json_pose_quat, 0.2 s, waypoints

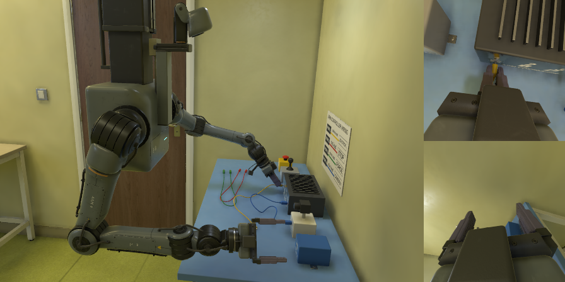R 497 -198 202, 99 10 3, 7 -45 -89, 94. L 555 596 54, 60 -1 -80, -1 -100 0, 11. Base. Camera 388 -1035 720, -11 96 -27, 99 12 2
{"right": {"position": [0.497, -0.198, 0.202], "rotation": [0.406, -0.612, 0.332, -0.592], "gripper": 0.094}, "left": {"position": [0.555, 0.596, 0.054], "rotation": [0.003, 0.948, -0.004, 0.317], "gripper": 0.011}, "base": [0.000, 0.000, 0.000]}

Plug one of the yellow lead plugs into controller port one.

{"right": {"position": [0.498, -0.198, 0.202], "rotation": [0.406, -0.611, 0.332, -0.592]}, "left": {"position": [0.567, 0.595, 0.057], "rotation": [0.002, 0.944, -0.005, 0.330], "gripper": 0.000}}
